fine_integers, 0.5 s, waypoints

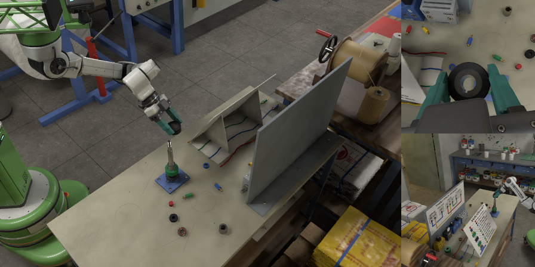R 772 -165 284, 58 -34 -74, -51 -86 -1, 54. Base. Camera 792 -1134 1231, 6 70 -72, 100 -8 0
77247,-16501,28387,26672,-7412,10331,5408,0,0,0

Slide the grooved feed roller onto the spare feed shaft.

75206,-20503,29053,27507,-5412,10710,4413,-7,-31,0
